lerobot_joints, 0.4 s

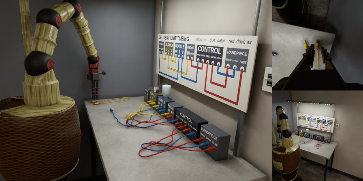R joints -57 25 33 86 1 35 -137, 351 492 57, -1 0 -100, -22 97 0, 24. Torso joints 257. Base. Camera 128 -1084 516, 32 91 -26, 94 -33 2
{"j1.pos": -56.7, "j2.pos": 25.5, "j3.pos": 33.3, "j4.pos": 85.8, "j5.pos": 0.7, "j6.pos": 35.4, "j7.pos": -136.8, "grip.pos": 18, "t1.pos": 257.5, "forward.pos": 0.0, "left.pos": 0.0, "turn_left.pos": 0.0}

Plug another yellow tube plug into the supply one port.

{"j1.pos": -56.3, "j2.pos": 28.6, "j3.pos": 34.4, "j4.pos": 84.2, "j5.pos": 0.5, "j6.pos": 32.3, "j7.pos": -136.7, "grip.pos": 18, "t1.pos": 257.5, "forward.pos": 0.0, "left.pos": 0.0, "turn_left.pos": 0.0}
